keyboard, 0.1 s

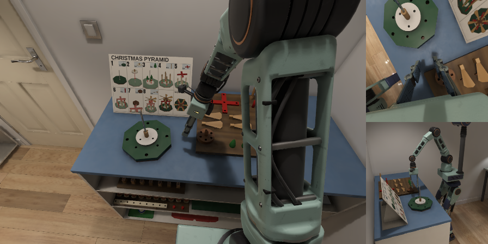R 18 564 472, -27 96 4, 28 3 96, 39. Base. Head 5 48. Camera 680, 0 74 67, 100 0 0

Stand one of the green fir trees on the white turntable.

> d23 s3 k1 e2 l2
